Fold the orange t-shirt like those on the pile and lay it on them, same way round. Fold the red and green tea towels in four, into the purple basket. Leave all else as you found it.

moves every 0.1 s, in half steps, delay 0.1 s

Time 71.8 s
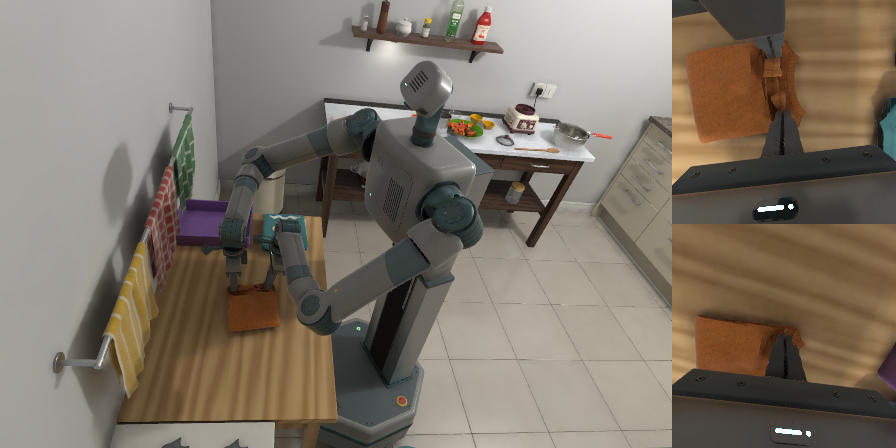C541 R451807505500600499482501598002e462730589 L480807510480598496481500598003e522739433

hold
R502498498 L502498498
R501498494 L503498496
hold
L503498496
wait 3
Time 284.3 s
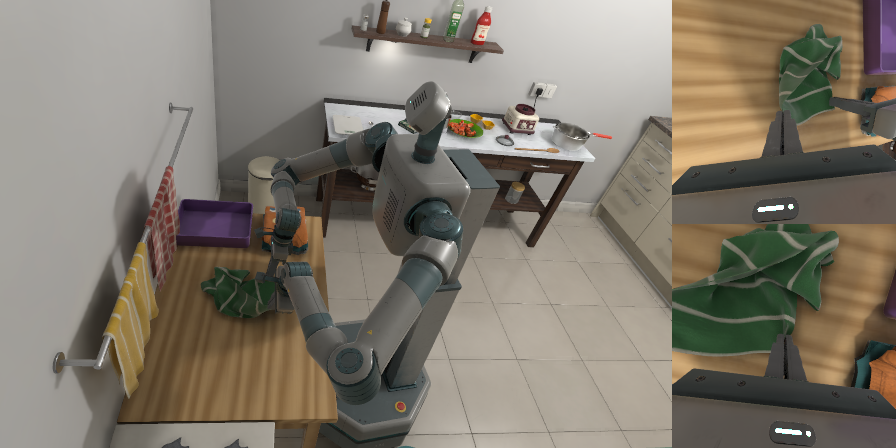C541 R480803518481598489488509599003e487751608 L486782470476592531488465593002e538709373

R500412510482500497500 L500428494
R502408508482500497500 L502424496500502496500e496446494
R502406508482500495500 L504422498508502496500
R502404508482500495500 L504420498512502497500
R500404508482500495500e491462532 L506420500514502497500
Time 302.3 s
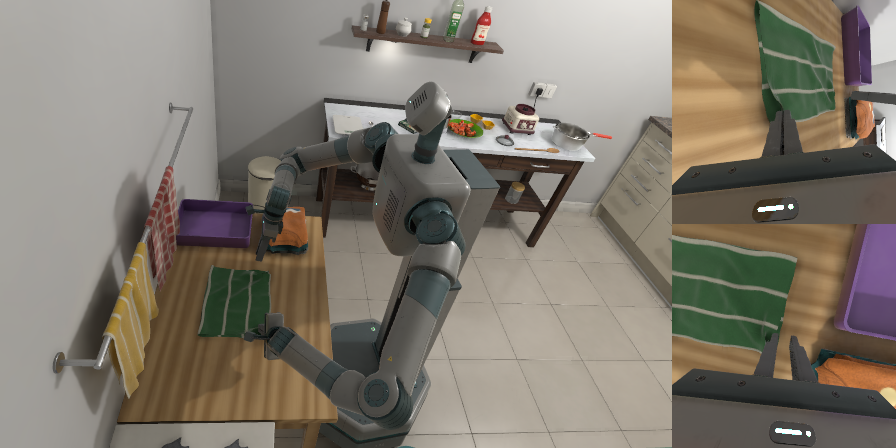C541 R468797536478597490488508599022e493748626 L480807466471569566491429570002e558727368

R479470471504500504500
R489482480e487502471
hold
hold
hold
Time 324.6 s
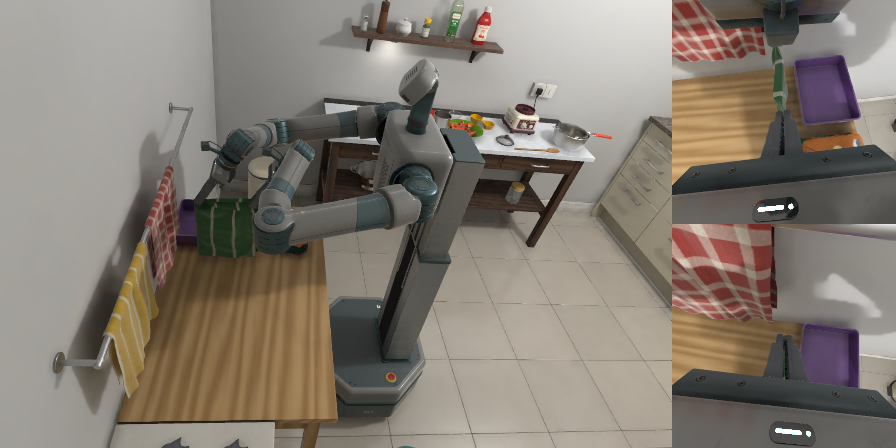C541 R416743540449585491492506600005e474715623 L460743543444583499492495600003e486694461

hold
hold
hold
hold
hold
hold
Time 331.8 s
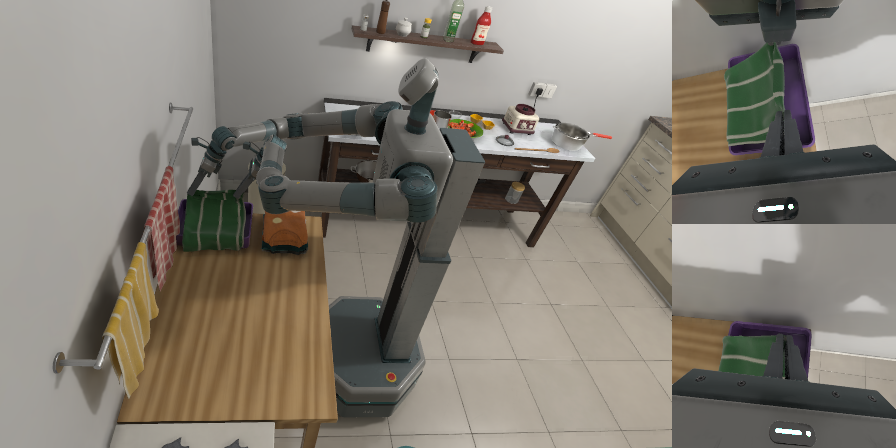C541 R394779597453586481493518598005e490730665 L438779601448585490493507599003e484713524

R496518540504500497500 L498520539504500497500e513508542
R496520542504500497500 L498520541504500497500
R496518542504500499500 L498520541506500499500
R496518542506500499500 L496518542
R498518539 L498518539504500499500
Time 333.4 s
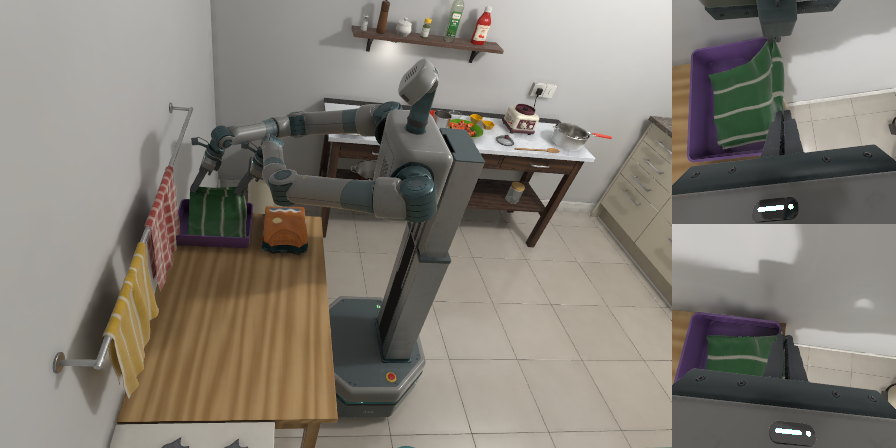C541 R392788613455588486492512599005e493730670 L436788617450586494492502600003e490717539

R505520474510500498500 L505520476512500498500
R506524468514500497500 L506524470514500497500
R507526464516500497500 L508528468515500495500
R508528461515500495500 L507526464513500495500e493522438
R508524460513500495500 L506526462513500495500e494520440
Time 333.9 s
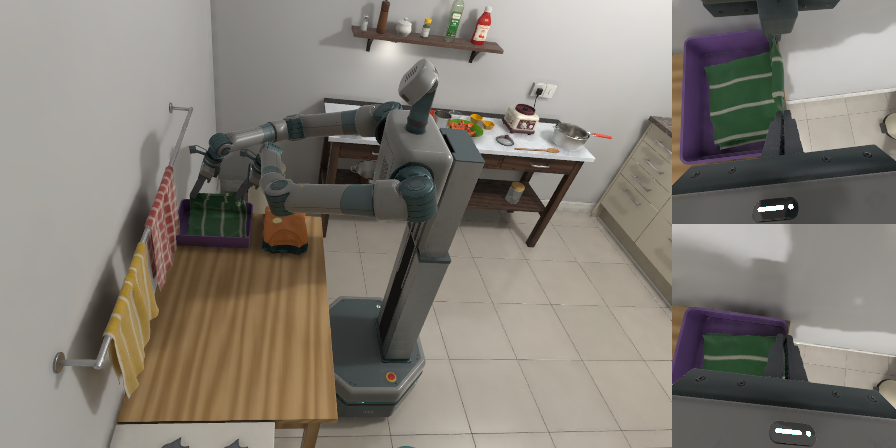C541 R393793608457590492492505600005e490731664 L436793612452588501492494600003e488722529

R509522457513500495500 L506524460513500495500e494518440
R509520455511498496500 L507522458513500495500
R509520453511498496500 L507520456511500496500
R509518453511498496500 L507518456511498496500
R506516452509498496500 L507518456509498496500
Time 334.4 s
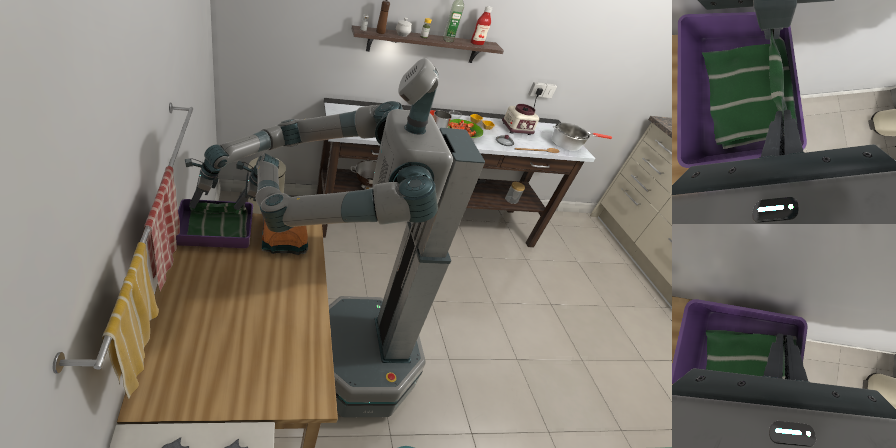C541 R394798600461592500491496600005e486732653 L437798604455589509492485599003e487726515

R508514451507498496500 L509518453507498496500
R508514449505498497500 L509516453505498495500
R508514449504498497500 L509516453
R508512449502498498500 L508514451501498496500
R508512449499498496500 L508514451501498496500e501504457
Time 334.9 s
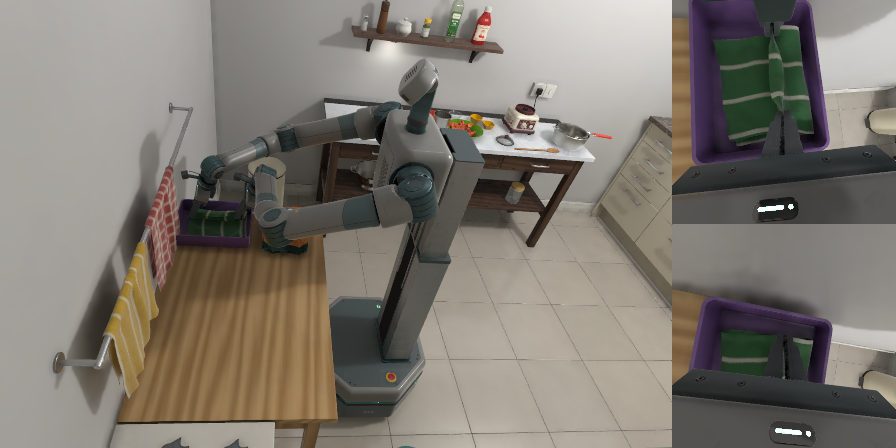C541 R395802589463593505490491599005e483733643 L438802594458590513490481598003e487730504

R510512449499498496500 L508512449499498494500
R509512447497498495500 L508512449497498495500
R508510449495498495500 L509512453495498495500
R507508454493498495500 L507510458492498493500
R507506464495498495500 L507508466
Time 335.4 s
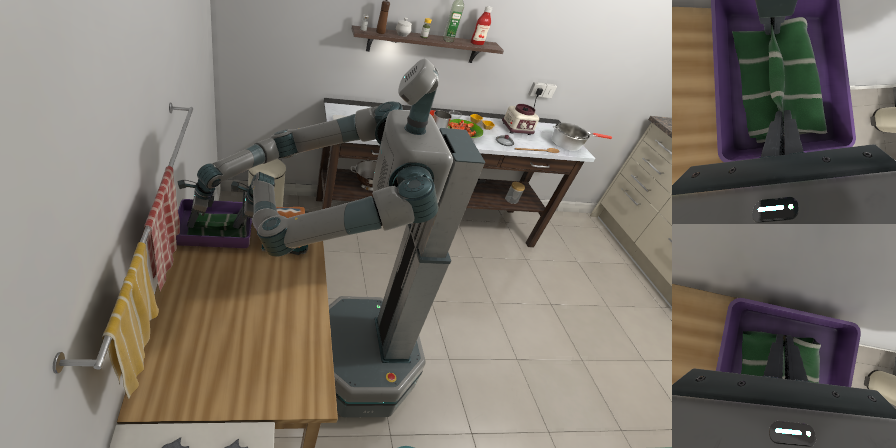C541 R396806578467594503488493599005e482734634 L440805584461591511487482598003e488731495

R507504474495498497500 L505504474495500497500
L503502485498500498500
R505498493 L503500493
hold
hold
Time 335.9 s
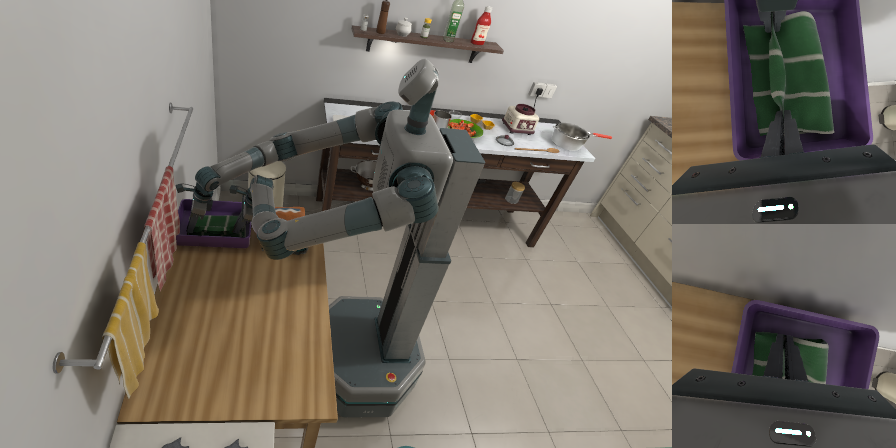C541 R397807573469595499487496599005e482734630 L440807579463592508487486598003e488731493

R502498500
hold
R502498498500500500529 L502498500500500500531
hold
hold
hold
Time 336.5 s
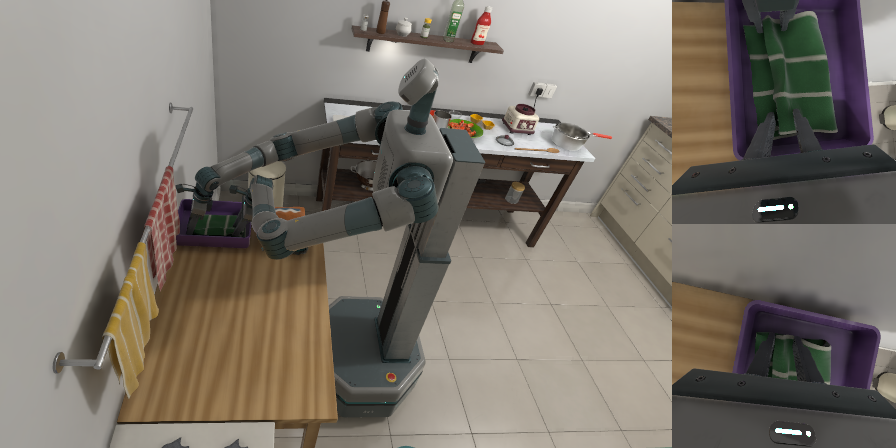C541 R397807573469595499487497599034e482734630 L440807579463593508487486598034e488731493

R502500500
R504504497498500498500 L502502498498500500500
R503506493494500499500 L501504496494500499500
R504506489491500498500 L503506495489500498500
R505502485489500498500 L502504489487500499500
R506496478490500500500 L504502481484500499500
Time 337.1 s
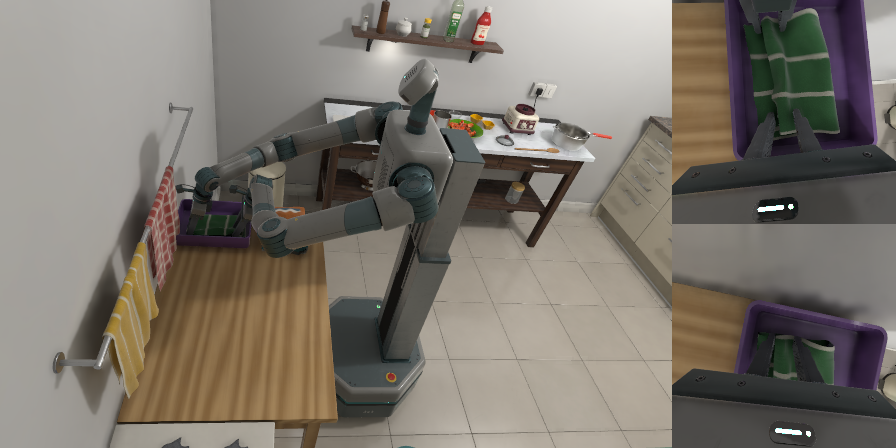C541 R397808571470595495487501599034e482735630 L440808578464593504487491599034e488731495

R508486478490500502500 L505494476485500499500e493484514
R510470481 L508484478488500501500
R512458489496500503500 L509470484495500503500
R512454498499500504500 L510460490
R513454503 L511454496501500504500
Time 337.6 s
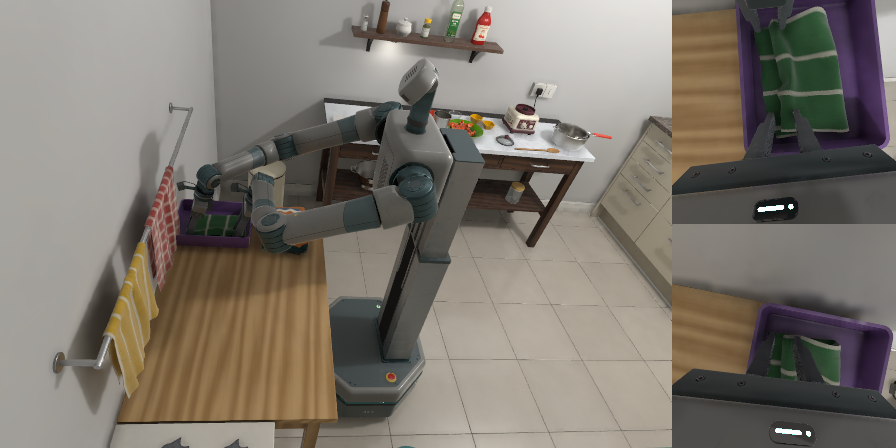C541 R398804568469595491487505599034e483735631 L441805575463593497487498599034e486728496

R513456505 L515454501501500504500
R516456507500500502500 L515454505503500504500
R516458509499500504500 L516454507503498504500
R516458509 L516454509503498504500e492478500
R516458509 L519454510503500504500
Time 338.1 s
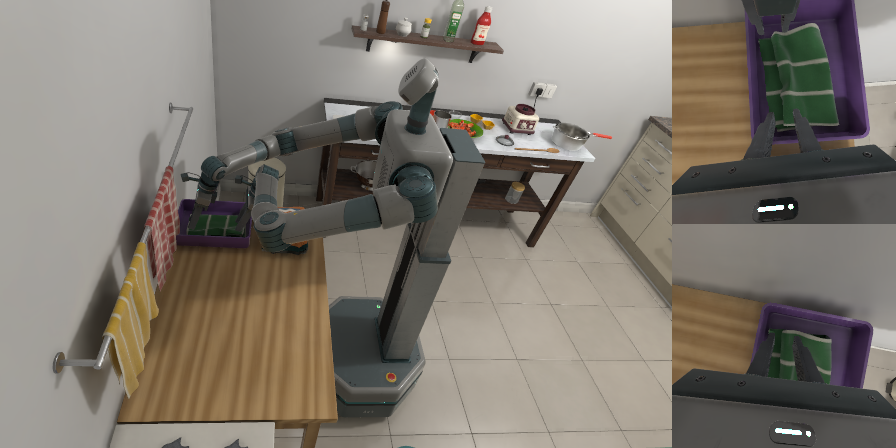C541 R401795570466594491487505599034e482733637 L444796575461592498486496599034e485724493

R516456509498500502500 L518454508503500504500
R518456508 L518456508
R518458506 L518456508
R516458509 L518456508500500502500
R516460507498500500500 L516456509
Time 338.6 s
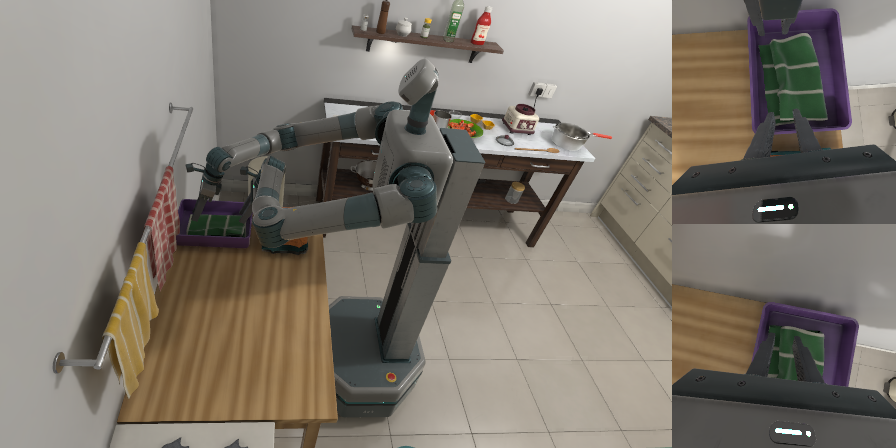C541 R404786572465593490487506599034e483731643 L447787578459591500486494599034e484720493

R516462507 L516460509501500504500
R514470507 L514466507
R511476506 L511474506
R509482502 L509482502
L506490501502500500500
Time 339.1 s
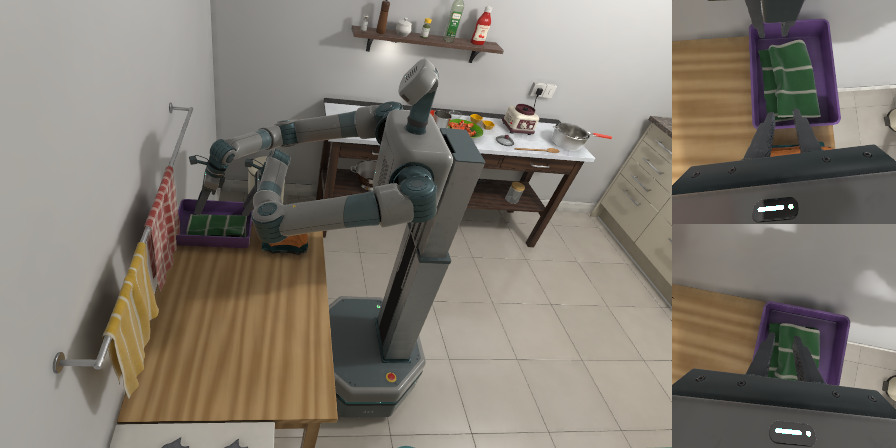C541 R406780574464593489487507599034e483729647 L450780579457590500487494599034e483717495

hold
R502498500
hold
hold
hold
R495506495500500498466 L489506494500500498466e499496496
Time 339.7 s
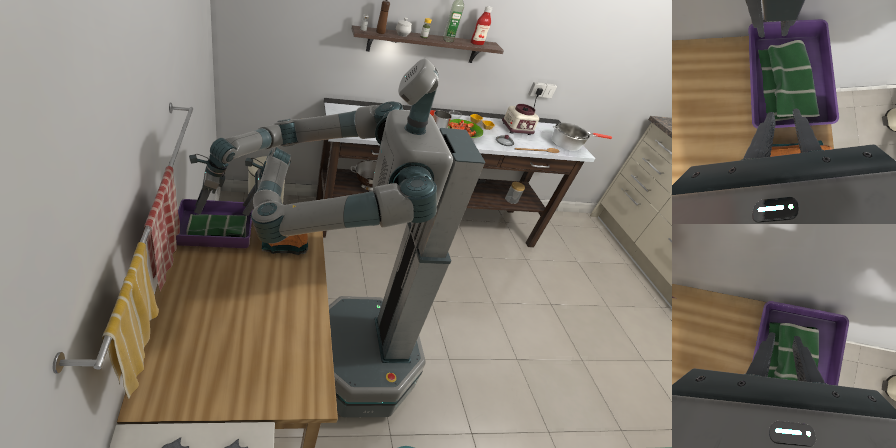C541 R407779574465593489487507599034e483728647 L450779580457590501487493599034e483717494

R486518491501500494500 L475514489501500494500e499496496
R477530487502500489500 L462526484500502490500
R472540483503500485500 L455536479501502485500
R474546485505500485500 L457544478501504484500
R481550488505500483500 L461548482501502484500
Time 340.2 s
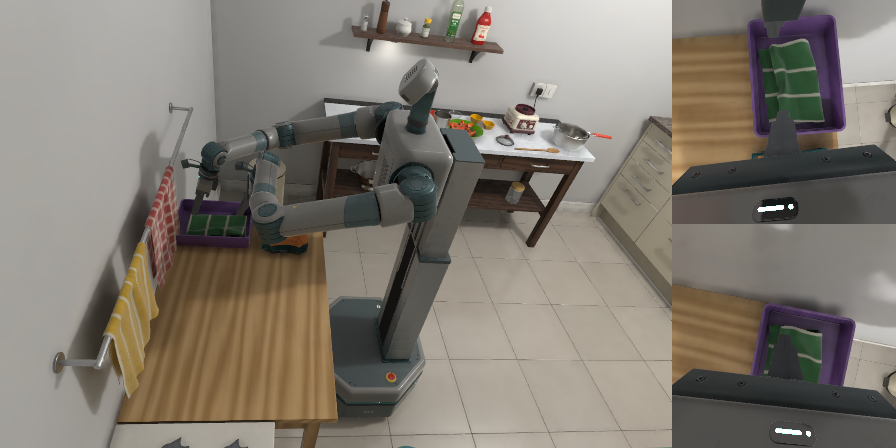C541 R402785572471595490487507599000e481728641 L443784577464593501487494599000e483717493

R488550492503500485500 L473550487501504485500
R495552495503502487500 L484552493501502485500
R500554498502502491500 L493556497
R502554498 L500558498
R502548500 L502554498e508526509
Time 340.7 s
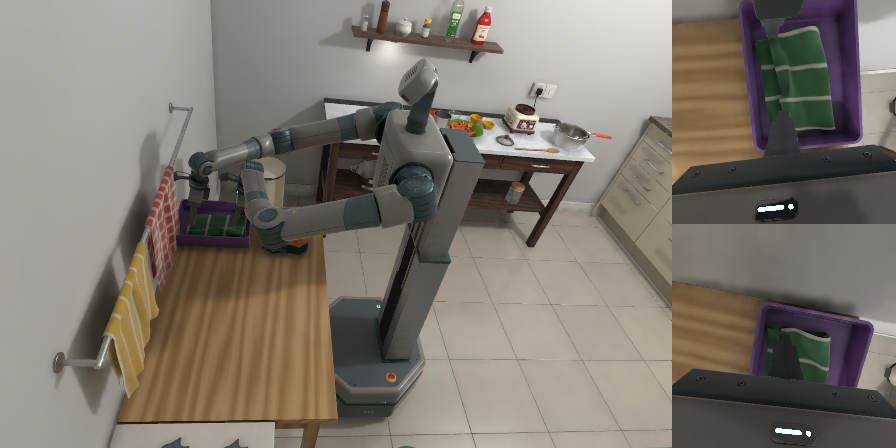C541 R400796570481598492488506599000e479728630 L438796575474596502488495599000e484721494

R502538500 L504544497
R502524502 L504528499
L502512500
hold
hold
